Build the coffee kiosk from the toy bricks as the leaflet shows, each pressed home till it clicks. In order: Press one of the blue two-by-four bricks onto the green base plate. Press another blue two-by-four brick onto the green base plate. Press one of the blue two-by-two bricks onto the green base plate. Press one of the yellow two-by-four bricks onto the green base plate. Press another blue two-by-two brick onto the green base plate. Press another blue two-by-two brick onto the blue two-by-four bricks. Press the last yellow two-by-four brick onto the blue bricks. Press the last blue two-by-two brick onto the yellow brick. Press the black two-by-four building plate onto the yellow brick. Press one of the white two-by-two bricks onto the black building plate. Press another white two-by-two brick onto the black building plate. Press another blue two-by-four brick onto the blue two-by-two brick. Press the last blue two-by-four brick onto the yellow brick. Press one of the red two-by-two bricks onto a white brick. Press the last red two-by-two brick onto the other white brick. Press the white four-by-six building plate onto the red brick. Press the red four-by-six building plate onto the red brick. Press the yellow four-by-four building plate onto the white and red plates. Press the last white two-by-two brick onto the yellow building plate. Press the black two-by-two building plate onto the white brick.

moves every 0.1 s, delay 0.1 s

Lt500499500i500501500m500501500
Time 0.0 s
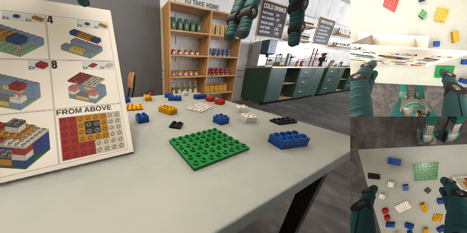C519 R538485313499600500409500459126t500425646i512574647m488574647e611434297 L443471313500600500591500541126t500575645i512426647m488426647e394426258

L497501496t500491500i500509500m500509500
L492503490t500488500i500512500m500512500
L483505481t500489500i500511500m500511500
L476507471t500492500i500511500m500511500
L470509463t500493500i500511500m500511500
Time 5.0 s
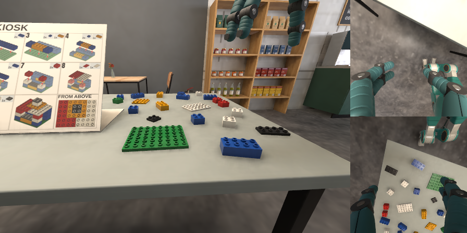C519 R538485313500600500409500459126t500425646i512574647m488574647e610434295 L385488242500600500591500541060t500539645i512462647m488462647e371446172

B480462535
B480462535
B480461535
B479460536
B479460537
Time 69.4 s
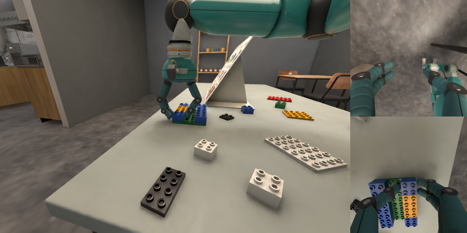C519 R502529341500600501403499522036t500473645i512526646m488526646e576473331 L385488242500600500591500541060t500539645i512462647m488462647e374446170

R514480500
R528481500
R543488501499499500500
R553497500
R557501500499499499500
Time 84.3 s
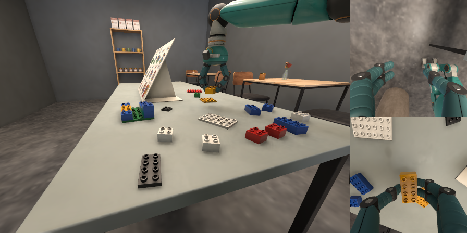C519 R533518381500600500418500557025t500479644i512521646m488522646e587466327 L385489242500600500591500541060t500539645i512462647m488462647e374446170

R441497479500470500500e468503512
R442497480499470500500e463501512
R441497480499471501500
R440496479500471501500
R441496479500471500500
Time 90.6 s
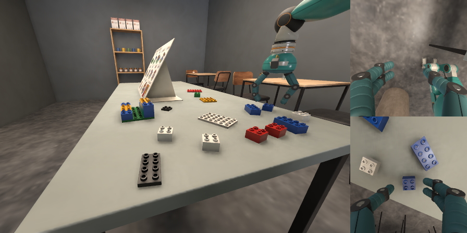C519 R586525368500600500425500567060t500461645i512538647m488538647e614448301 L385488242500600500591500541060t500539645i512462647m488462647e374446170

hold
hold
R499503500500500501500t500505500i500495500m500495500
R499506501
R500511501t500505500i500495500m500495500
R500514501t500505500i500495500m500495500
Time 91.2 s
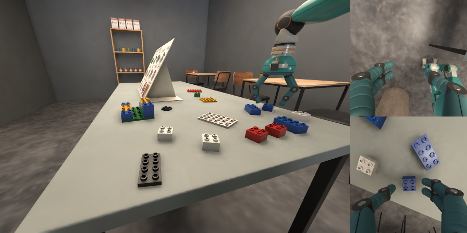C519 R586527368500600500425500567053t500465645i512534647m488534647e614449301 L385488242500600500591500541060t500539645i512462647m488462647e374446170

R500512500t500505500i500495500m500495500
R500508500t500502500i500497500m500498500
Rt500511498i500491498m500491498
R500501500t500504499i500496499m500497499
Rt500510498i500491498m500491498
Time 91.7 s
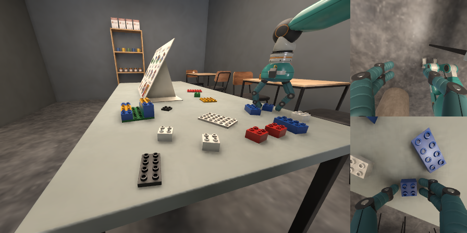C519 R586532368500600500425500567037t500473645i512527646m488527646e614451303 L385488242500600500591500541060t500539645i512462647m488462647e374446170

Rt500496501i500503501m500502501
Rt500501501i500498501m500498501
Rt500497501i500497501m500497501
R500500499
Ri500495500m500495500
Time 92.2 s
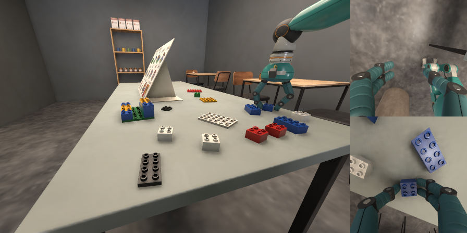C519 R586532368500600500425500567032t500474645i512523647m488523646e614451303 L385488242500600500591500541060t500539645i512462647m488462647e374446170

R501498500i500495500m500495500
R501490500m500495500
R498482500500499500500t500506499i500496499m500497499
R486475500500496500500t500514496i500493497m500493497
R473472501500493500500t500519494i500489495m500490496
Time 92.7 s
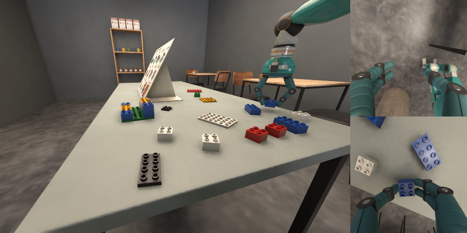C519 R585526368500600500424500566028t500473645i512519647m488519647e614449302 L385488242500600500591500541060t500539645i512462647m488462647e374446170

R457480502500488500500t500517495m500489496
R444492501500485500500i500487496m500487496e485517523
R439497501500484500500t500516495i500487496e480519527
R438497502500483500500e475522529
R439498501500483500500e470522530
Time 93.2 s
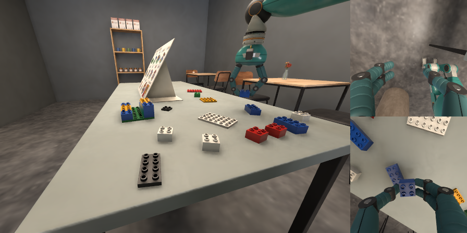C519 R558519369500600500410500544026t500476645i512519646m488519646e608455310 L385488242500600500591500541060t500539645i512462647m488462647e374446170

R439497501500483500500e464519530
R439497502500483500500
R439498502500483501500
R440498501500483501500
R439497501500483500500
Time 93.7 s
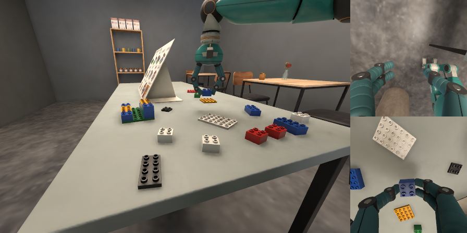C519 R524518370499600500401499513026t500476645i512519646m488519646e588466326 L385489242500600500591500541060t500539645i512462647m488462647e374446170

R439497501501483500500
R439497502501483500500e447502513
R440498502500484500500e443498510
R440499502500484500500e442498505
R444500501501484501500
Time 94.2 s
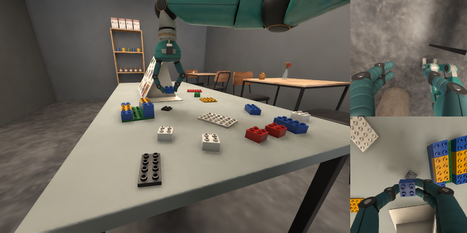C519 R490516371500600499402500480026t500476645i512519646m488519646e558469335 L385488242500600500591500541060t500539645i512462647m488462647e374446170

R451502501501487501500
R466505501501493500500
R479507500
R490505501
hold
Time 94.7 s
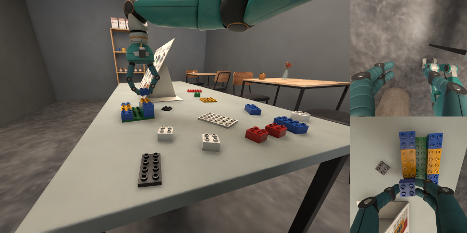C519 R470518371500600500406500465026t500476645i512519646m488519646e535469334 L385488242500600500591500541060t500539645i512462647m488462647e374446170

hold
hold
R499502500
R498505501500501501500
R498509501
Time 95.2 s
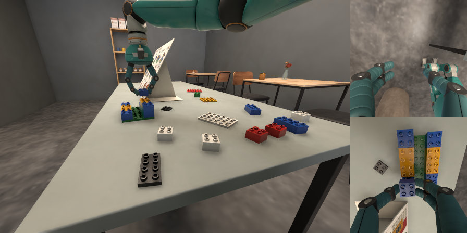C519 R469519371500600500406500466026t500476645i512519646m488519646e534469334 L385488242500600500591500541060t500539645i512462647m488462647e374446170

R499511500
R500511500
R500510500
R501506499
R502503498
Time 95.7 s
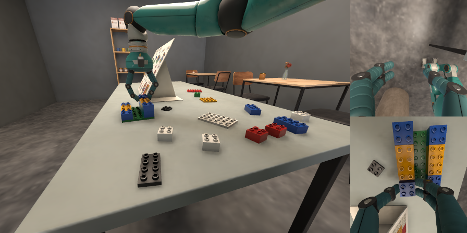C519 R469524371499600500406499466026t500476645i512519646m488519646e534472333 L385488242500600500591500541060t500539645i512462647m488462647e374446170

R501501498
R499501499
R499502500
R500503501
R500508501
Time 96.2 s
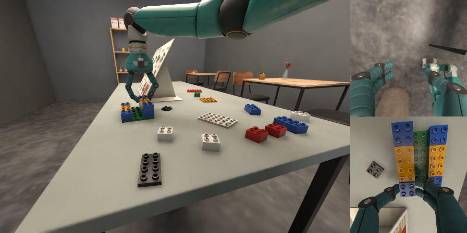C519 R469525371499600500406499466026t500476645i512519646m488519646e535472333 L385488242500600500591500541060t500539645i512462647m488462647e374446170

R500513500
R500513500
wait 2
R500507501t500508497i500494498m500494498
R500505501t500501500i500500501m500500501
R500503501t500499500i500501500m500501500
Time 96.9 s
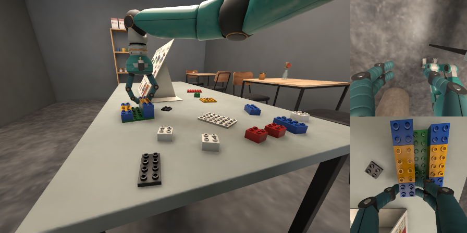C519 R469526371499600500406499466026t500475645i512519646m488519646e534473334 L385488242500600500591500541060t500539645i512462647m488462647e374446170

R501501500t500498500i500503500m500503500
R500498500t500497500i500503500m500504500
R500495500t500494500i500509500m500508500
R500491500
R500488500t500498501
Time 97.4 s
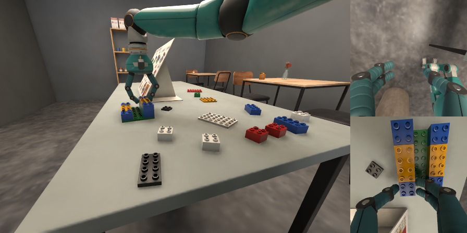C519 R469525371499600500406499466035t500471645i512523647m488524647e534473333 L385488242500600500591500541060t500539645i512462647m488462647e374446170

R500486500m500503500
R500487500
R500493500
R500498500
hold
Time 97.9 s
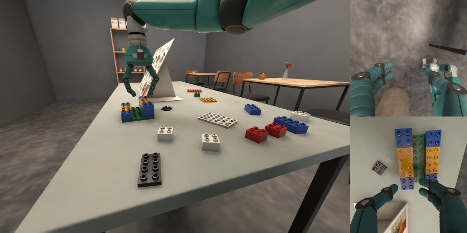C519 R469519371499600500406499466043t500469646i512529647m488529647e534470334 L385488242500600500591500541060t500539645i512462647m488462647e374446170

hold
R501494496t500509500i500492500m500492500
R503488489500501500500t500513500i500488500m500488500e509493502
R507490473500503500500i500488500m500488500e520496504
R510497457499504500500t500505498i500496499m500496499e527503504
R514501446499504500500t500502500i500497500m500497500
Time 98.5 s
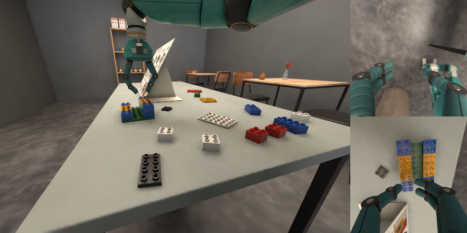C519 R471516365499600500405499468023t500480646i512520647m488520647e539468334 L385488242500600500591500541060t500539645i512462647m488462647e374446170

R515500441499505500500t500505498i500497499m500497499
R515501440499505499500t500511497i500492498m500492498
R515501440499505499500t500501500i500499500m500499500
R515504440499505499500t500504499i500496499m500496499
R515507440498505500500t500494502i500503501m500503501e507505499
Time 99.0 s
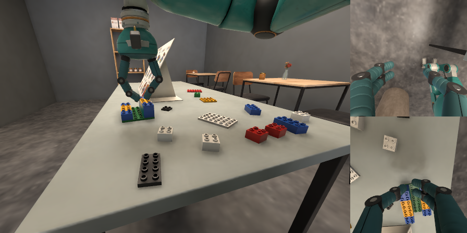C519 R478516333500600501403500477008t500488643i512514645m488514645e552472335 L385488242500600500591500541060t500539645i512462647m488462647e374446170

R515510440498505500500m500502501e504496500
R514511442499505500500i500503501e499495501
R513511446499504499500e493502501
R512511453499503499500
R509511466499502500500
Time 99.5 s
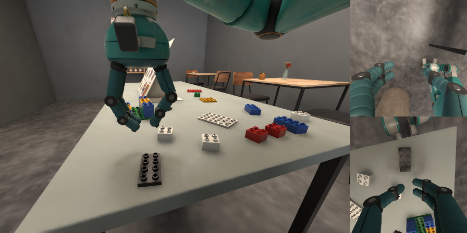C519 R486521302500600501401500486016t500483645i512516646m488516646e552473335 L385488242500600500591500541060t500539645i512462647m488462647e374446170

R505510479
R502506490
hold
R500500499499500500500
hold
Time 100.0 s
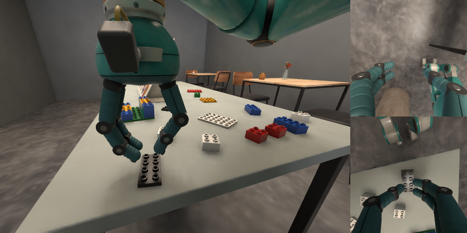C519 R489525291500600500401500487016t500483645i512516646m488516646e549476335 L385488242500600500591500541060t500539645i512462647m488462647e374446170

hold
R499502501
R499506501
R500510500
R500512500500499499500
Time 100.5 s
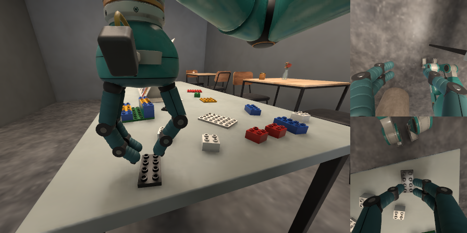C519 R488526291500600500401500487016t500483645i512516646m488516646e549477334 L385488242500600500591500541060t500539645i512462647m488462647e374446170

R500511500
R500508500500500500500
hold
hold
hold
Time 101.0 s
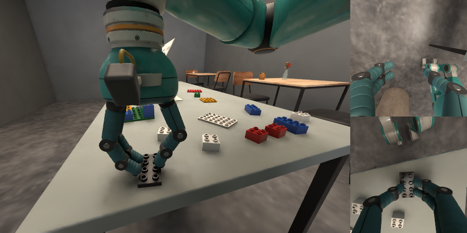C519 R488531291500600500401500487016t500483645i512516646m488516646e550480334 L385488242500600500591500541060t500539645i512462647m488462647e374446170

Rt500504500i500496500m500496500
hold
Rt500504500i500496500m500495500
Rt500505500i500496500m500501500
Rt500505500i500495500
Rt500506500i500501500
Rt500506500i500501500
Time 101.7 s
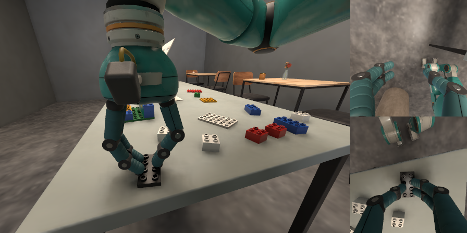C519 R488531291500600500401500487010t500487646i512512647m488515647e550480334 L385488242500600500591500541060t500539645i512462647m488462647e374446170

Rt500507500
Rt500506498i500495499m500496499
Rt500506496i500493498m500494498
Rt500507496
R500502500t500508496i500492497m500495498
Rt500509496i500492497m500495498
Rt500510496i500491497m500494498
hold
R500501500t500512494i500490496m500493497
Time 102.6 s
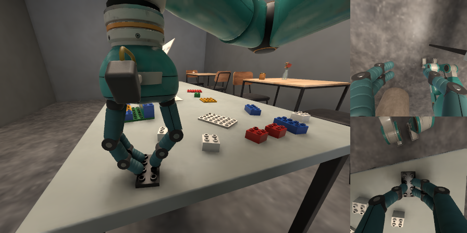C519 R488531291500600500401500487007t500489646i512514647m488514646e550480334 L385488242500600500591500541060t500539645i512462647m488462647e374446170

R500499500
R500496500t500513494i500489496m500492497
R500491500t500514493i500488495m500491497
R500486500t500515493i500487495m500490497
R497480505m500489496
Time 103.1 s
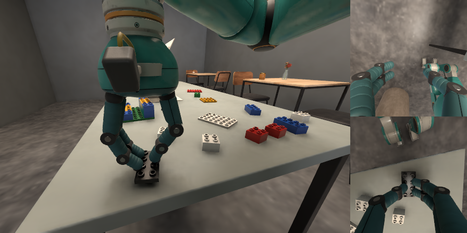C519 R489528291500600500401500487007t500490646i512514647m488514646e549479334 L385488242500600500591500541060t500539645i512462647m488462647e374446170

R492474515500499500500t500516492i500486494
R486475529500497500500
R480484542500495500500t500518491i500484494m500488495
R476492549500494500500
R475494551500494500500t500519490i500483493m500486494
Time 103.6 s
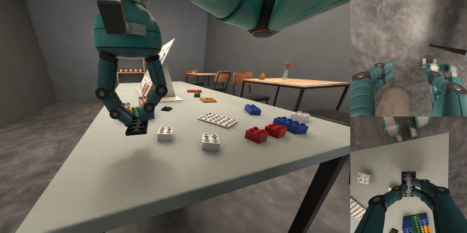C519 R481517306500600499402500481007t500490646i512514647m488514646e550471335 L385488242500600500591500541060t500539645i512462647m488462647e374446170

R474494551501495500500t500520489i500482492
R474496552501495500500t500521489m500485494
R475499552501494500500t500522488i500481491m500484493e483493499
R475499552502494501500
R476500549502495501500t500523487i500480491m500483493
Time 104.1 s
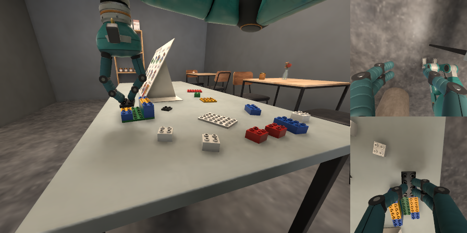C519 R468514335501600499404500471007t500490646i512514648m488514646e543469335 L385488242500600500591500541060t500539645i512462647m488462647e374446170

R478502543501495500500t500524486i500479490m500483492
R483504534501496500500
R489507522t500525485i500478489m500481491
R494507512
R497503505t500524486i500479490m500482492
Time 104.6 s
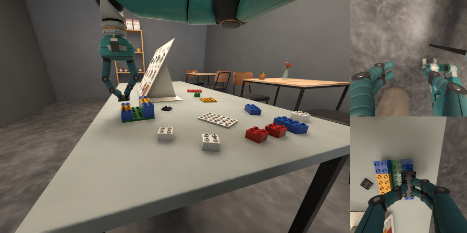C519 R459516353501600499406500465007t500490646i512514647m488514646e530467333 L385488242500600500591500541060t500539645i512462647m488462647e374446170

Rt500520490i500483492m500486494
R500500500
hold
R501501500500499501500
R501503501499496503500
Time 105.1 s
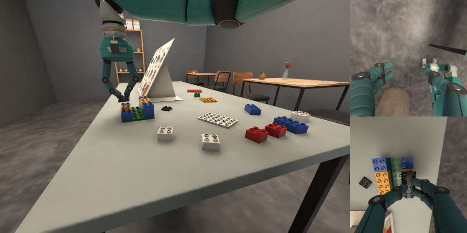C519 R459517354500600499406500465007t500490646i512514647m488514646e530468333 L385488242500600500591500541060t500539645i512462647m488462647e374446170

R501506501499495503500
R501510500
R501511500
R500509500
R500507500
